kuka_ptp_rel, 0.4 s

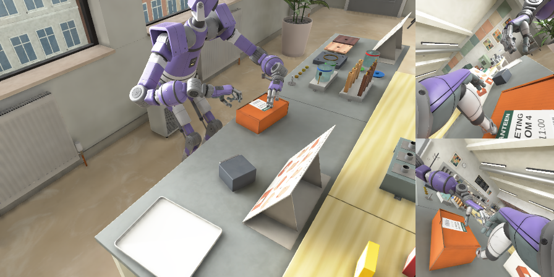R joints 39 53 -11 124 82 -43 -23, 482 -137 176, 32 44 -84, 53 65 54, 35, tips 15 22 124, 23 72 125, 6 72 125, -10 40 66. L joints 71 34 -43 91 92 -38 -44, 590 21 126, 27 -50 -82, -39 73 -57, 88, tips 11 5 124, 23 -99 125, 7 -99 125, -10 -40 66. Torso joints 367. Base. Camera 1268 -1080 925, -57 54 -62, 71 70 -3

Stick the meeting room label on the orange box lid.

R: PTP_REL {A1 1.84, A2 1.70, A3 0.24, A4 -1.62, A5 2.96, A6 -2.70, A7 -2.54}
R: GRIP(35.5)
L: PTP_REL {A1 0.02, A2 0.00, A3 -0.01, A4 0.03, A5 -0.04, A6 0.00, A7 0.05}
L: GRIP(91.7)
L: SET_thumb({thumb_x 3.0, thumb_y -0.4, thumb_z 0.7})
